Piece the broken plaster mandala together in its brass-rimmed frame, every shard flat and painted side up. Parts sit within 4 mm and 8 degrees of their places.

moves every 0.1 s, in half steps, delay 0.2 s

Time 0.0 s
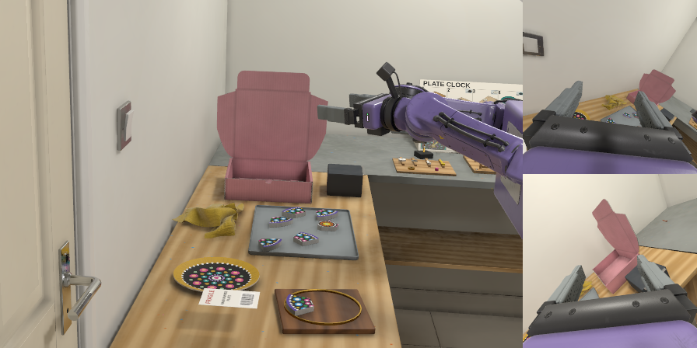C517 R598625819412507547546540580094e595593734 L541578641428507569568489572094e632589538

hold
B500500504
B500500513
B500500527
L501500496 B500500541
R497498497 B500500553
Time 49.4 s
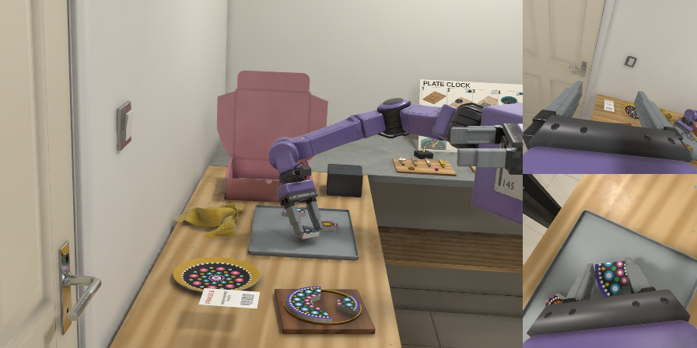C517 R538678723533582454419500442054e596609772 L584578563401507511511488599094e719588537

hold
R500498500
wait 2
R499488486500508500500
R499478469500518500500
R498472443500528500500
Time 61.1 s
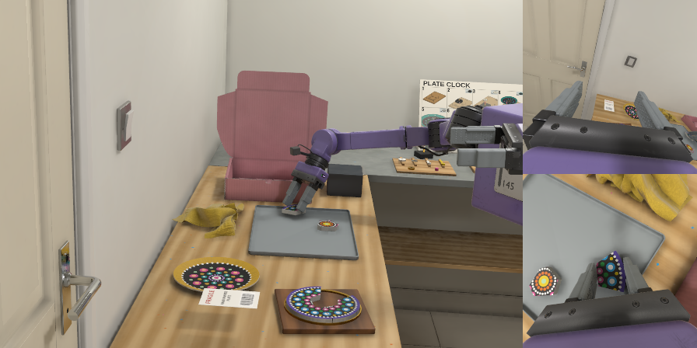C517 R528680778456582463435500576048e633622779 L584578563401507511511488599094e719589537

hold
hold
R494488483500504500500
R487476462500508500500
R478470433500514500500
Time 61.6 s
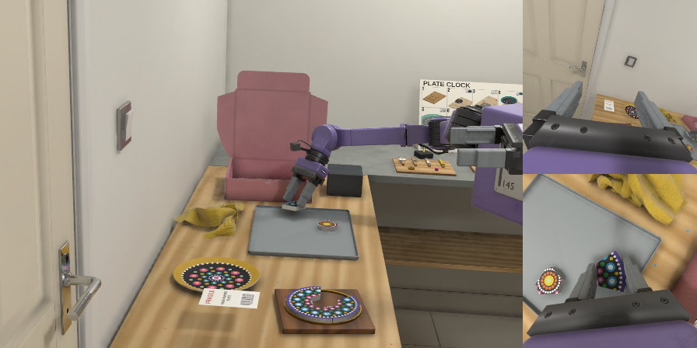C517 R528678778456582463435500576048e633621779 L584578563401507511511488599094e719589537

R470472411500518500500
R467478389500522500500
R465480375500524500500
R469484365498526500500
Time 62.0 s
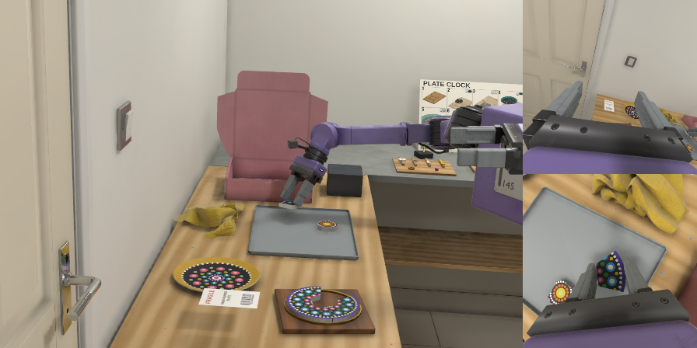C517 R525674770454582466440500580048e633621779 L584578563401507511511489599094e719589537

R475484362498528500500
R481488361498530500500
R485490362500530502500
R491492360498530500500
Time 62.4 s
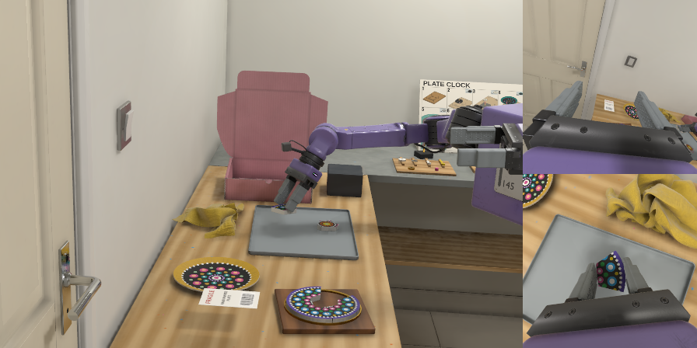C517 R520671748450582473452500588048e629620779 L584578563401507511510488599094e719589537

R497492361498530500500
R503494361498532500500
R510496364500532500500
R514496363500534500500
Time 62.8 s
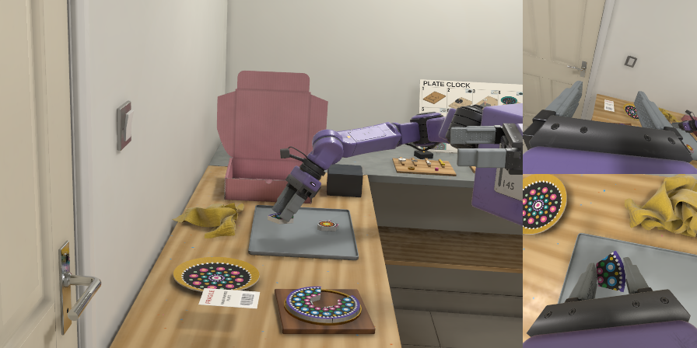C517 R517670725446582482468500595048e619619779 L584578563401507511510488599094e719589537

R520498363500534500500
R525498364498534500500
R529500367498534500500
R536502368498536500500
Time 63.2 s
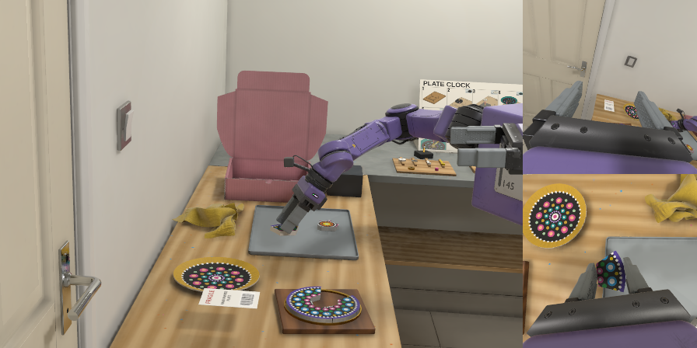C517 R519669703443582492486499599048e599612774 L584578563401507511510489599094e719589537

R540502369500536500500e368422355
R544504370500538500500
R548506369500536500500
R553508370500538500500
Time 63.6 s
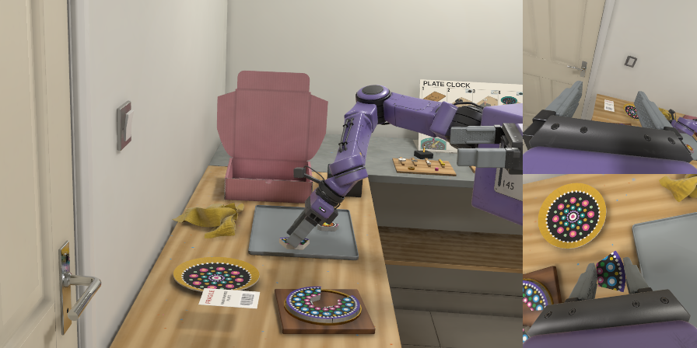C517 R524669681443582504506500600048e575597756 L584578563401507511510489599094e719589537

R558510373500536500500
R561510380500536500500
R559512389498534500500
R554514402498532499500
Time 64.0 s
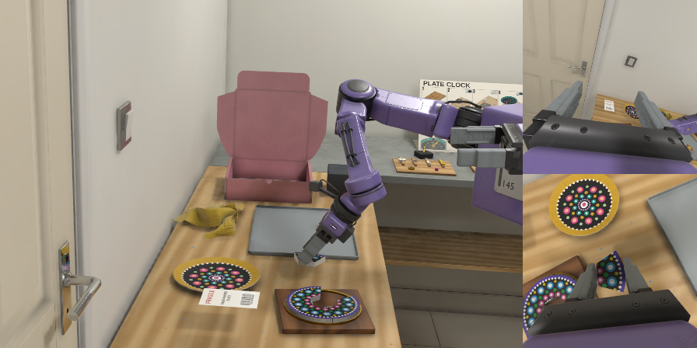C517 R532671660445582517528499596048e561591727 L584578563401507511510488599094e719589537

R546516419498528499500
R537520440500522500500
R526522457500516500500
R517516475
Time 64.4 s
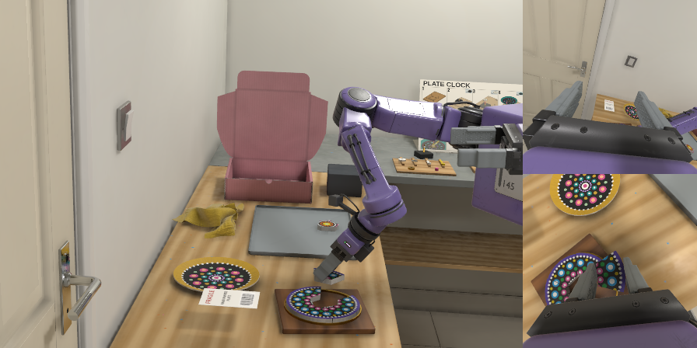C517 R541673643449582527546500589048e559593704 L584578562401507511510488599094e719589537

hold
hold
hold
hold
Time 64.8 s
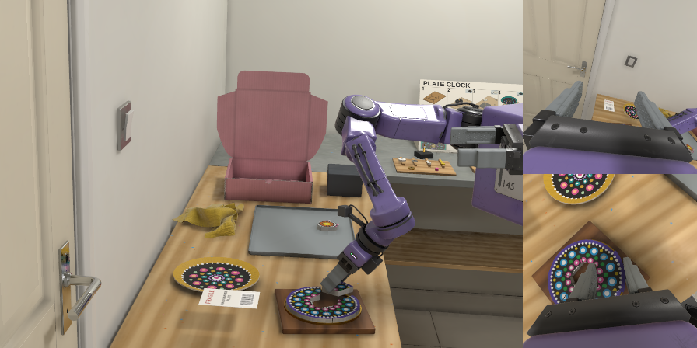C517 R545676637451582530552499585048e560595695 L584578562401507511511488599094e719589537

hold
hold
R498504500500502500500
R498508500
R498512500
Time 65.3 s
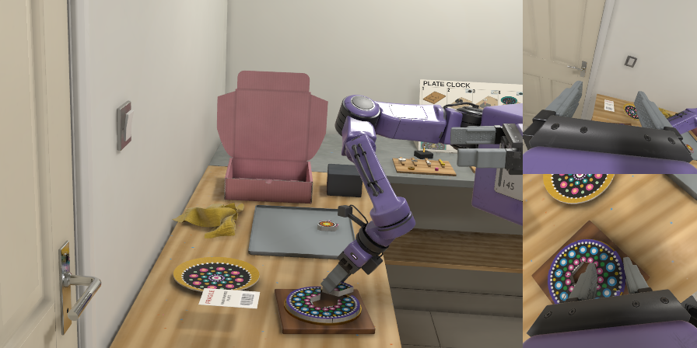C517 R545676637451582530552500586048e560596695 L584578563401507511511488599094e719589537

R498512500
R498510499
R500510498
R500514498
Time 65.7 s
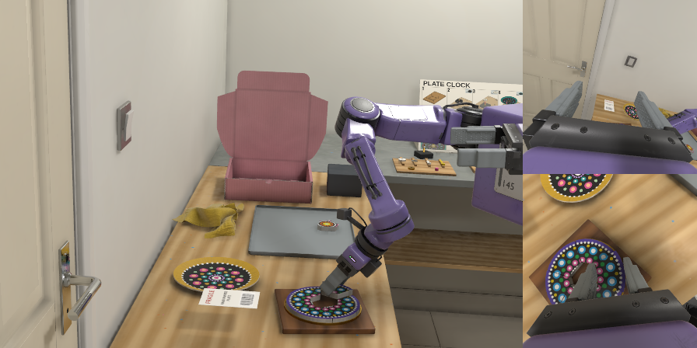C517 R544678637451582531553499585048e560597695 L584578563401507511511488599094e719589537

R500516498
hold
R500506500
R500502500
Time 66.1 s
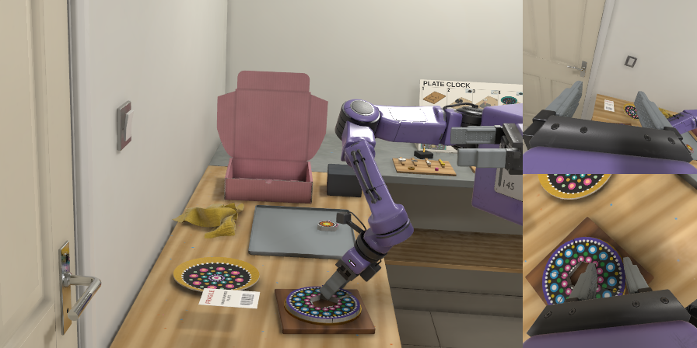C517 R544680636451582531553499585048e560598694 L584578563401507511511488599094e719589537

hold
hold
R500500500500500500510
R500500500500500500507
hold
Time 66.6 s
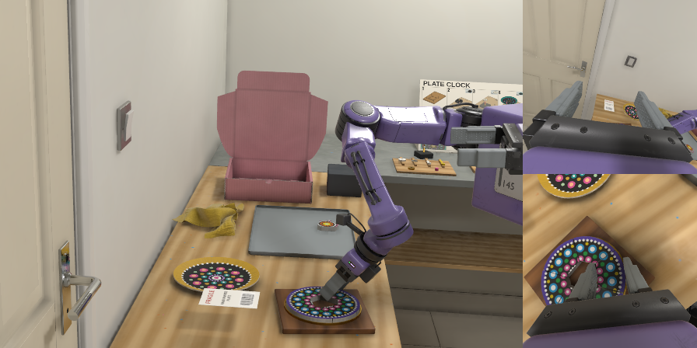C517 R544680636451582530553500585048e560598694 L584578563401507511511488599094e719589537

hold
R500492500
R500478500
R498466509500498498512
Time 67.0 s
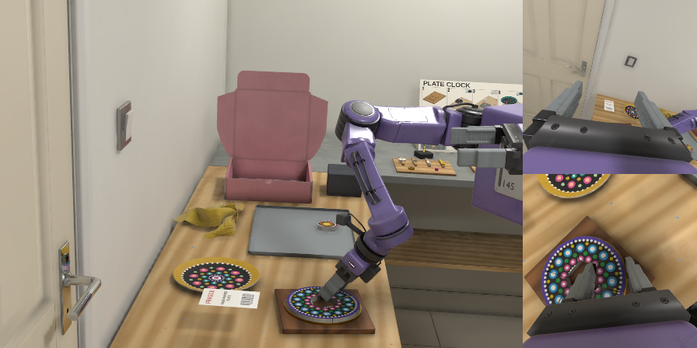C517 R544681636451582530553500585055e560599694 L584578563401507511511488599094e719589537

R492462525497496497500
R484464551496492493500
R475470576493488489500
R471478600492486485500
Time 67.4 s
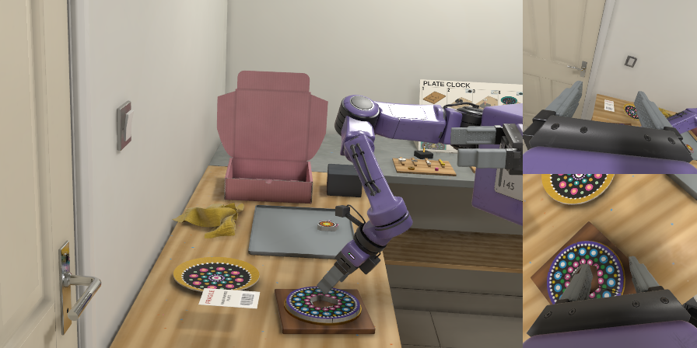C517 R544675638452583529551500586067e559596697 L584578562401507511511488599094e719589537

R471482616492484483500
R473486626492484483500
R478490631492484483500
R481492632494482483500
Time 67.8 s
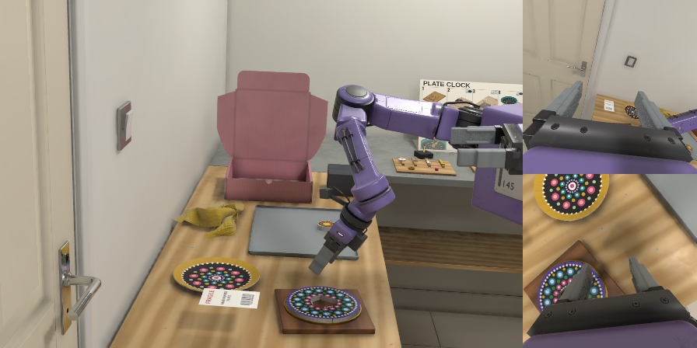C517 R539672655457587521544500590067e559593717 L584578563401507512511488599094e719589537

R485496633494482483500
R489496632494482483500
R495500633493484481500
R502500633495484481500
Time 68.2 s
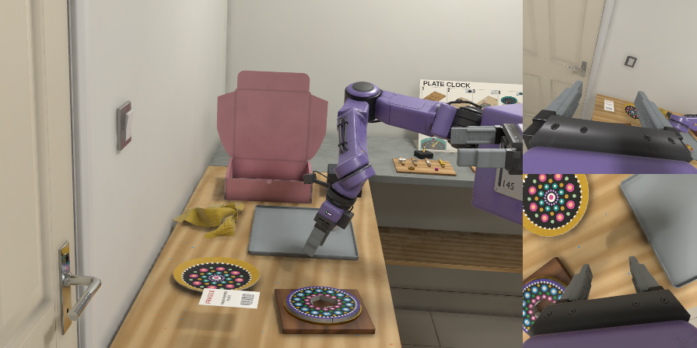C517 R536670677463592513534500594067e568595745 L584578563401507512511488599094e719589537

R506502634495484481500
R510504635498482482500
R515506636498482482500e626558570
R521506637498482482500
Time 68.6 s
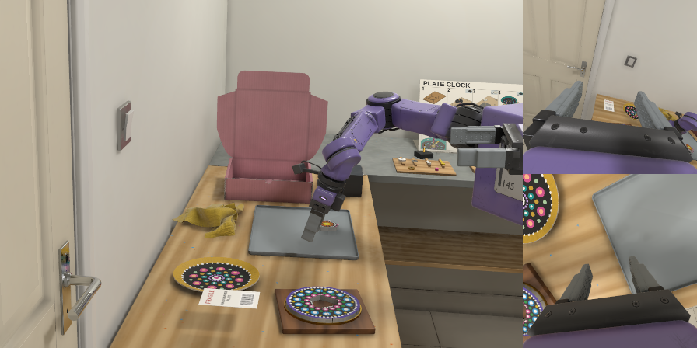C517 R536670699473596507525500597067e587604767 L584578563401507512511488599094e719589537

R527508637498484482500
R533510636500484482500
R537512635500484482500
R539514628500484482500
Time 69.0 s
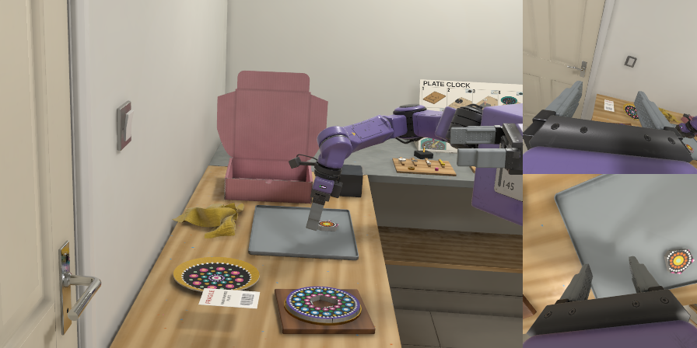C517 R539671721482598502514501599067e607613777 L584578563401507511511488599094e719589537

R541516620500484482500
R541518607500486484500
R539520591501488485500
R532522572501490487500
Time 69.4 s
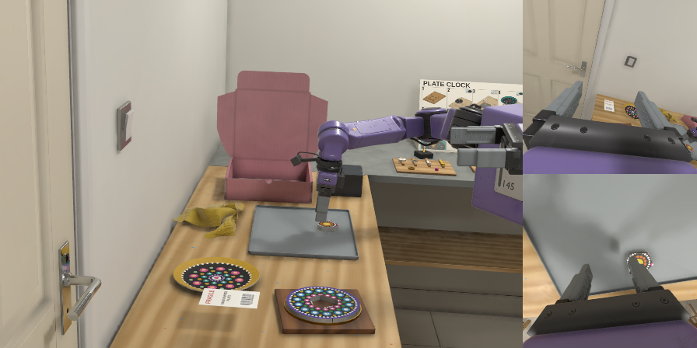C517 R546674741492600500505501600067e623615780 L584578563401507511511488599094e719589537

R525526552502492491500
R516522533502494493500
hold
R504506507
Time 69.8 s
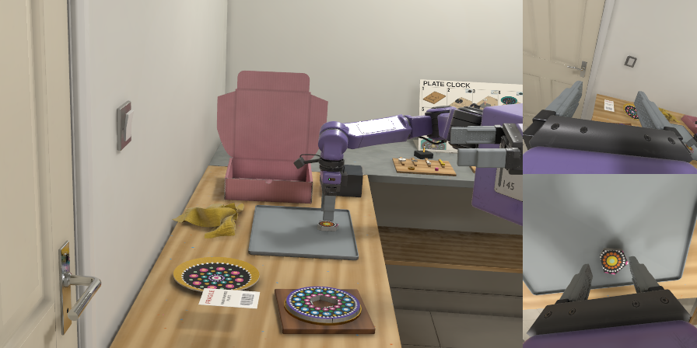C517 R551678753499600500499500600067e631614781 L584578563401507511511489599094e719589537

hold
hold
hold
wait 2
R500512500
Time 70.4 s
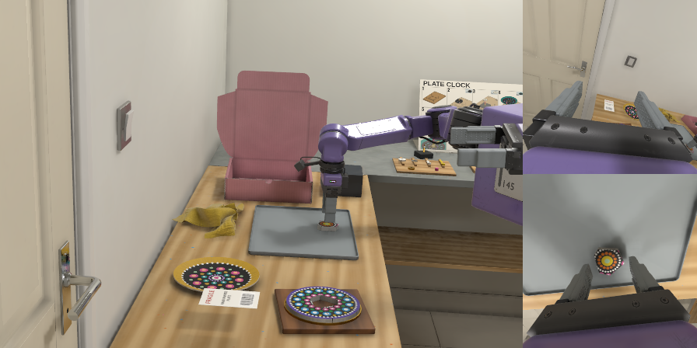C517 R552679755500600500498500600067e631614781 L584578563401507511511488599094e719589537

R500524500
R500530500
R500528500
R500518500
hold
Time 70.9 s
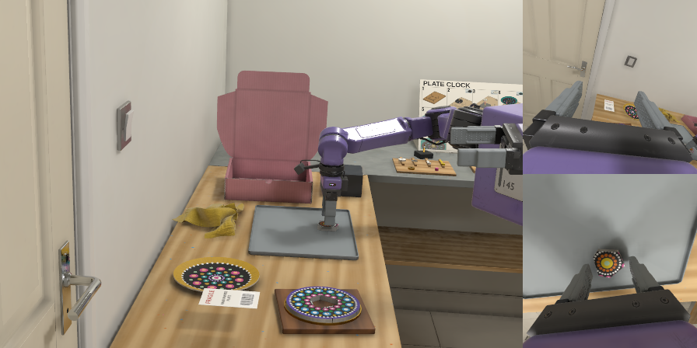C517 R552682755500600500498500600067e631615781 L584578563401507511511488599094e719589537

hold
hold
R500500500500500500460
R500500500500500500460
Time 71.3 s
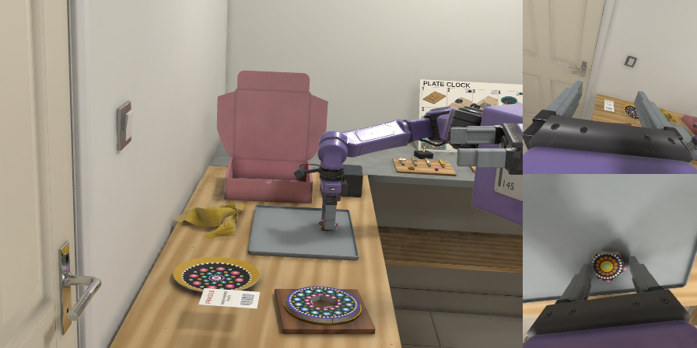C517 R552684755500600500498500600067e631615781 L584578563401507511511488599094e719589537

R500500500500500500460
R500500500500500500490
R500498500500500500490
R500492500500500500490
R500482500
R500472500
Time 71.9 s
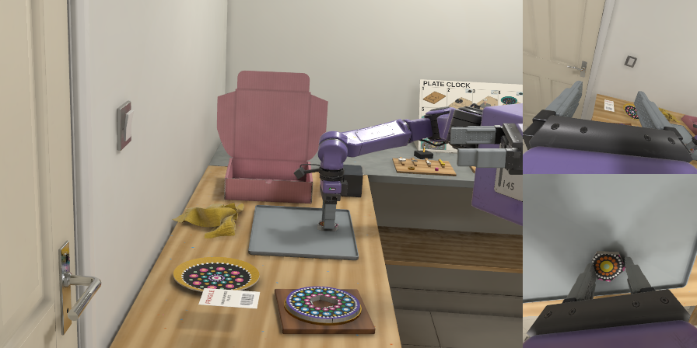C517 R552684755500600500498500600053e631615781 L584578563401507511511488599094e719589537

R500466500
R500474500
hold
hold
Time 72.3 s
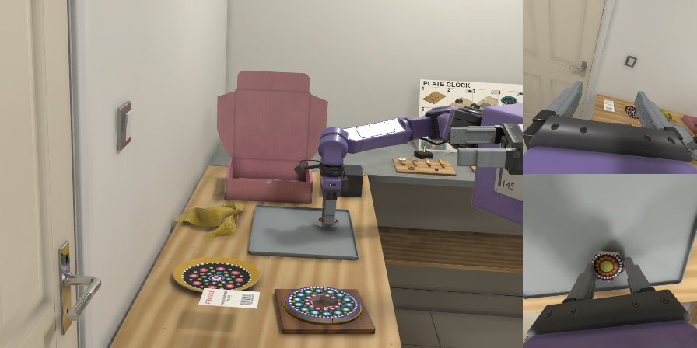C517 R552680755500600500498500600053e631614781 L584578563401507511511488599094e719589537

hold
R498488482500498500500
R496476460500496500500
R493470428500492500500
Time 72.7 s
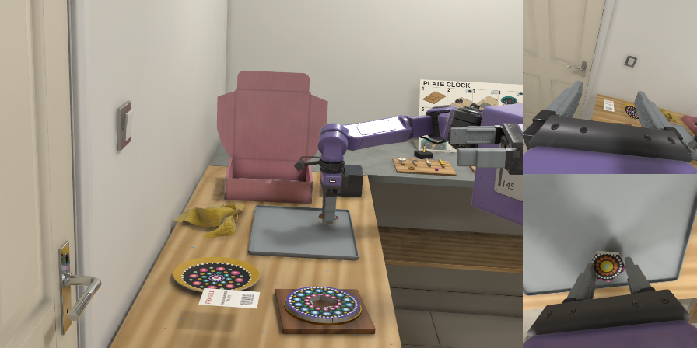C517 R552679755500600500498500600053e631614781 L584578563401507511511488599094e719589537

R491470403500490500500
R490476381500490500500
R488480367500488500500
R488484359498488500500
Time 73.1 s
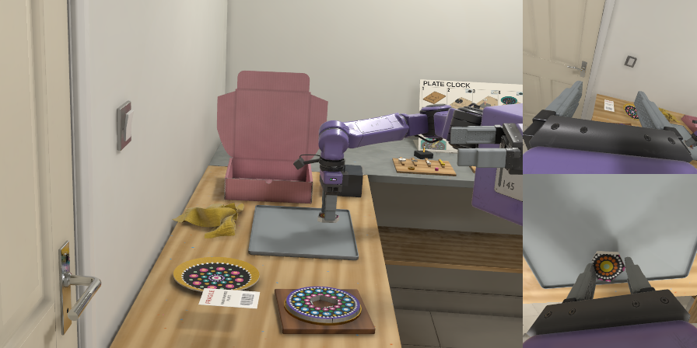C517 R551674743500600500494500600053e627613781 L584578563401507511511489599094e719589537

R488486357498488500500
R488490357498488500500
R487490355498486500500
R487492355498486500500
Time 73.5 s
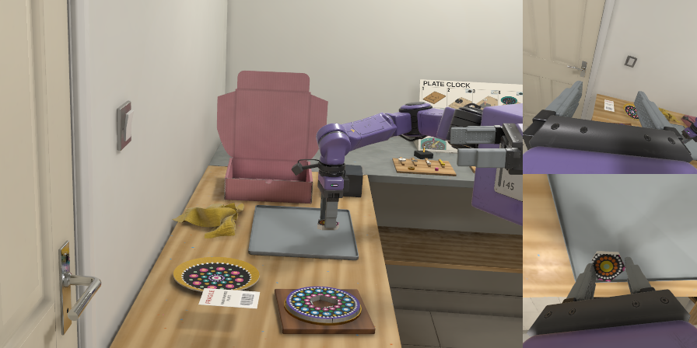C517 R549672720500600500487500599053e612612778 L584578563401507511510488599094e719589537

R485494355498488500500
R487496355500488500500
R487498355500488500500
R487500355498488500500
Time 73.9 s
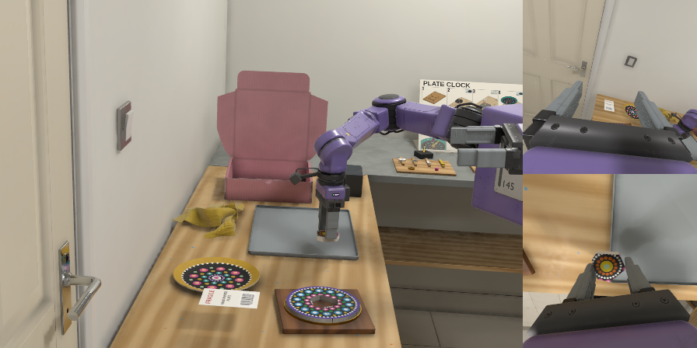C517 R546671696500600501480499598053e591606770 L584578563401507511510489599094e719589537

R487500355498488500500e408462384
R487502355498488500500e418478376
R487504353498486499500e430486371
R487506353498486499500
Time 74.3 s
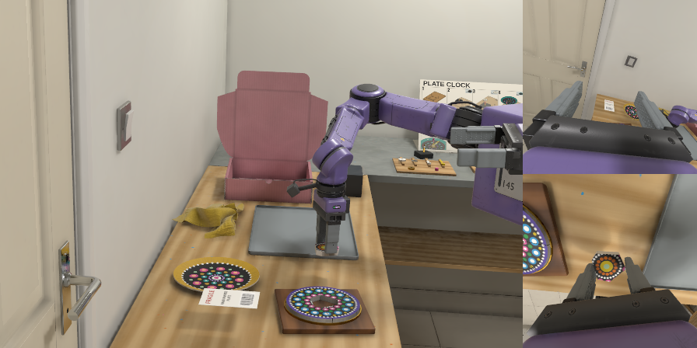C517 R544670673500600501473499596053e572597752 L584578563401507511510488599094e719589537

R487508353496488501500
R487510361498488500500
R489512369498490500500
R489514385498490500500
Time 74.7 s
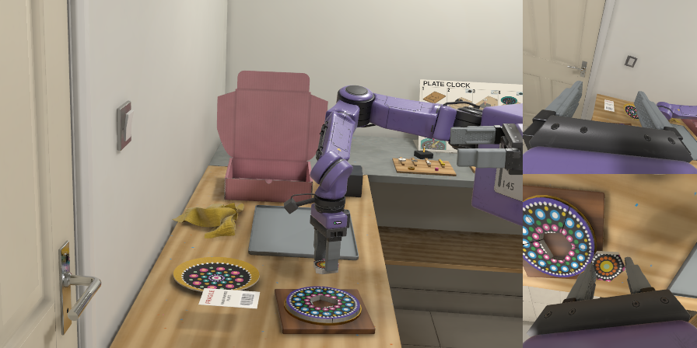C517 R542672649500600501466499594053e562595730 L584578563401507511510488599094e719589537

R491518403496492501500
R492522426496492501500
R494524448498494500500
R495518470
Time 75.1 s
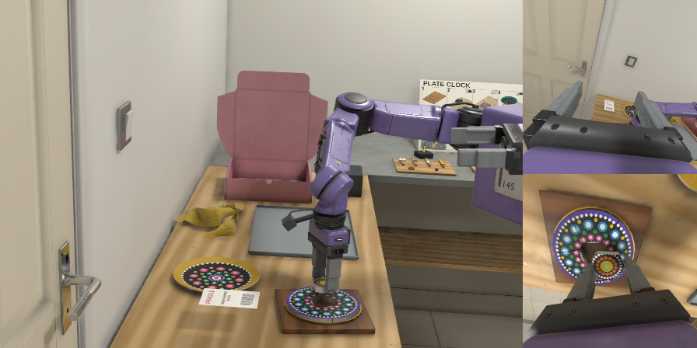C517 R541674630500600501461499592053e558596710 L584578562401507511510488599094e719589537

R497510486
hold
hold
hold
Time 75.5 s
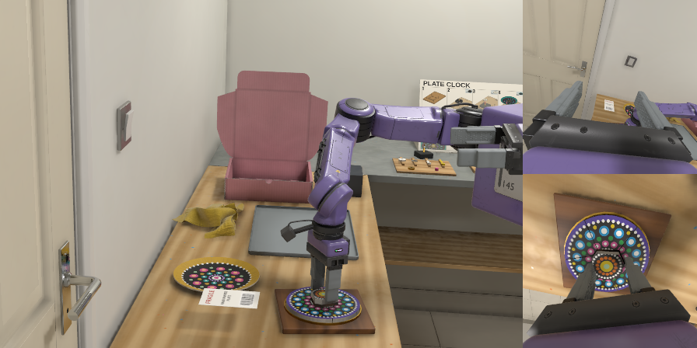C517 R540677625500600500459500591053e558598703 L584578563401507511511488599094e719589537

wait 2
R500502500
R500506502
R500512502
R500514502
R500516500
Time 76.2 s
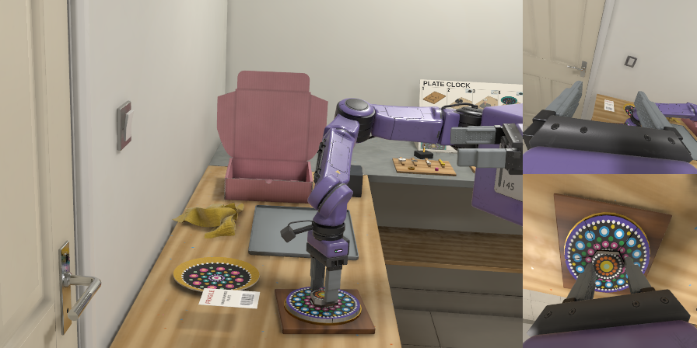C517 R540678625500600500459500591053e558599703 L584578563401507511511488599094e719589537

R500516500
hold
hold
hold
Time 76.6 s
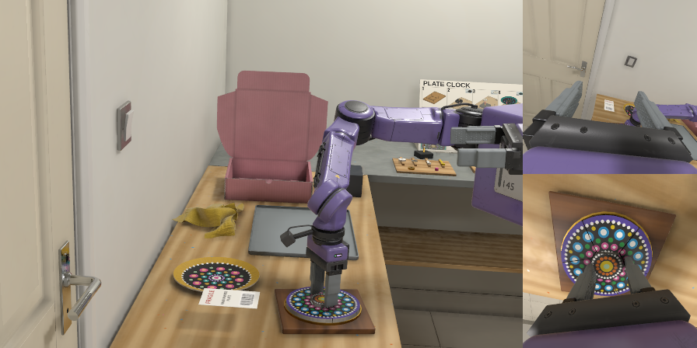C517 R540680625500600500459500591053e558600703 L584578563401507511511488599094e719589537

R500500500
hold
hold
R500500500500500500510
R500500500500500500507
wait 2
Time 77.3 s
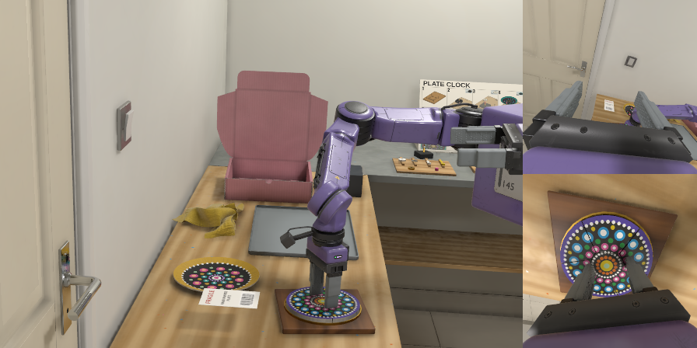C517 R540681625500600500459500591063e558600703 L584578563401507511511488599094e719589537

R500494500
R500482500
R502470500497500505534
R506462499495500512500
R515454494491500521500
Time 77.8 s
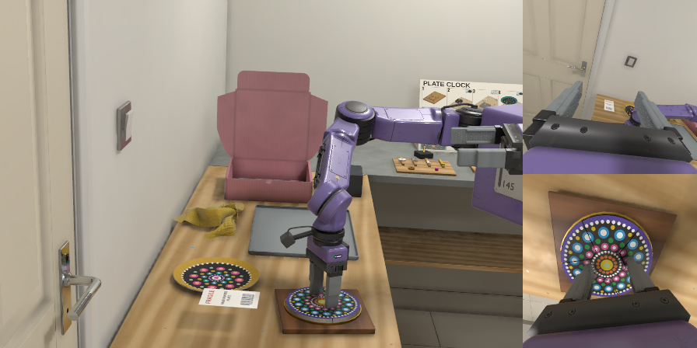C517 R540680625500600500459500591060e558600703 L584578563401507511511488599094e719589537

R524446490487500530500
R534438486483500539500
R541434482480500544500
R548432478480500546500
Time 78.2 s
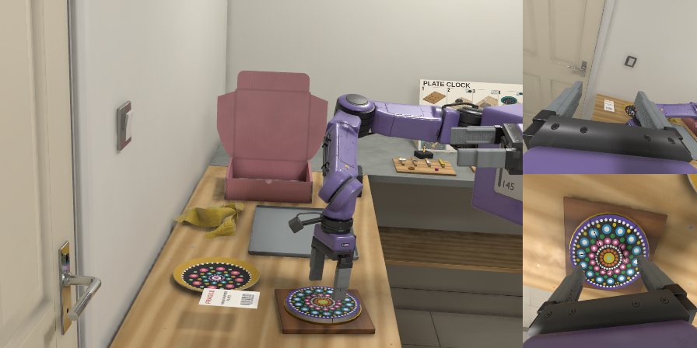C517 R542673624490599496459500591094e558596707 L584578563401507511511488599094e719589537

R552432477480500544500
R554434477480500544500
R554434477478498544500
R554436479478500546500e511458470
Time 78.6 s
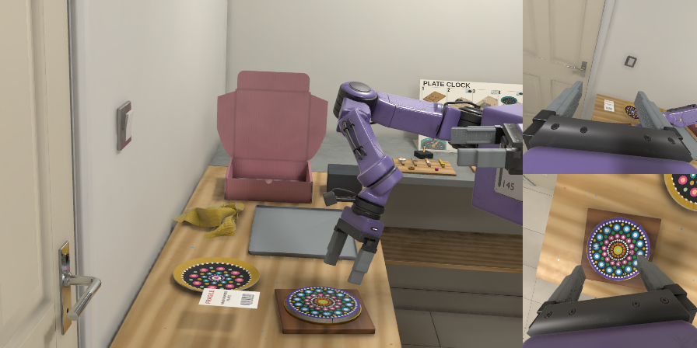C517 R549662621466593485459500591094e559589710 L584578563401507511511488599094e719589537

R554440479480500544500e513460460
R549448480483500539500
R541458482485500532500
R528470487489500523500
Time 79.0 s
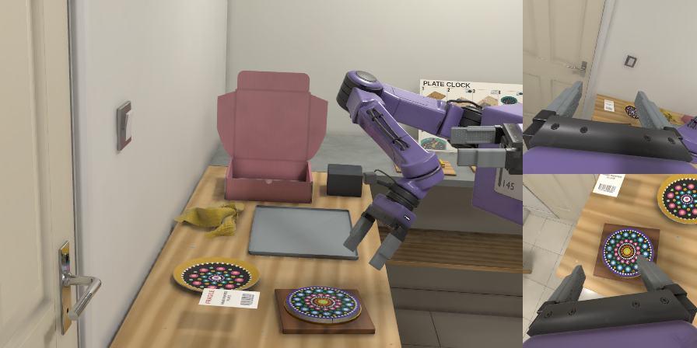C517 R558651617443578474459500591094e561581706 L584578563401507511511489599094e719589537

R515484494495500514500
hold
hold
hold
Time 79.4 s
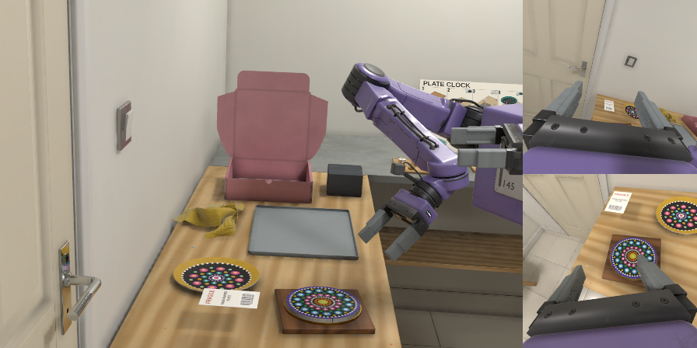C517 R564645615432566469459500591094e563577700 L584578563401507511511488599094e719589537

hold
hold
hold
hold
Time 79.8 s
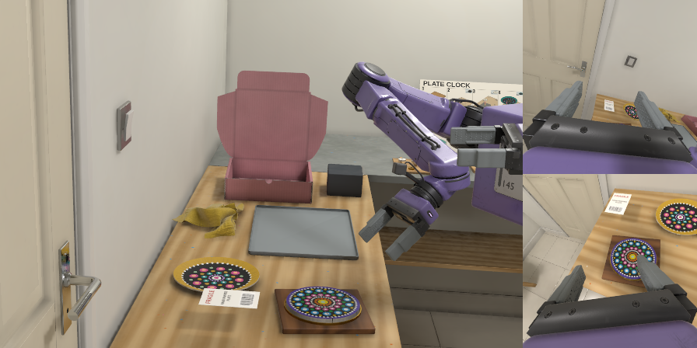C517 R564645615431566469459500591094e564576699 L584578563401507511511488599094e719589537

hold
hold
hold
hold
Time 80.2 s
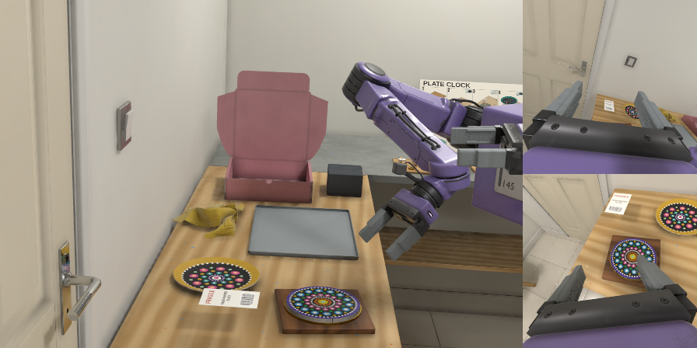C517 R564645615431566469459500591094e564576699 L584578563401507511511488599094e719589537

done
